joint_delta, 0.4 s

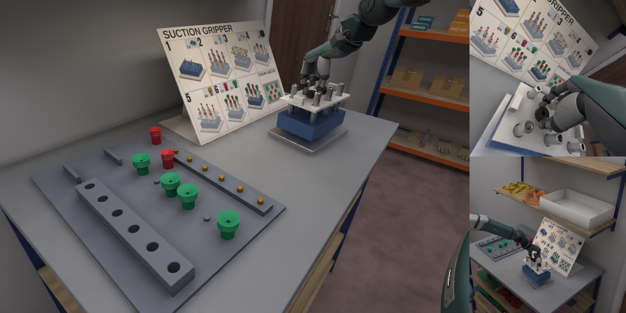R joints 17 7 114 22 0, 558 -135 137, 0 0 -100, 96 -29 0, 6, tips 7 31 125, 25 60 125, 6 45 70. Torso joints 480. Base. Camera 224 507 365, 57 -62 -54, -71 -70 5

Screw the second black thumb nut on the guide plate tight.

R500500501500500494t513515494i494486494m500500499 B500500500
